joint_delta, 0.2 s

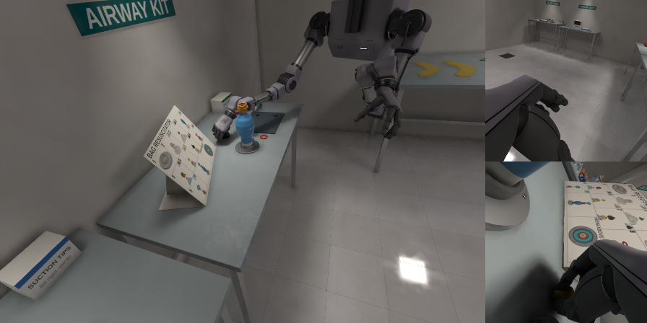R joints 38 5 52 9 -38 -43, 734 -339 16, 35 -36 -87, 86 49 14, 1, tips 14 35 124, 21 57 125, 5 44 73, -11 40 65, -27 38 58. L joints 15 0 127 -25 -93 76, 518 341 243, 64 -19 -74, -28 -96 0, 96, tips 15 12 123, 26 -105 124, 5 -106 125, -16 -106 122, -40 -102 103. Torso joints 399. Base. Camera 1248 622 654, -45 -66 -60, -77 63 -12

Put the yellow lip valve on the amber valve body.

R499500506500495501499t502510497i499491497m500500497r500500497l500500498
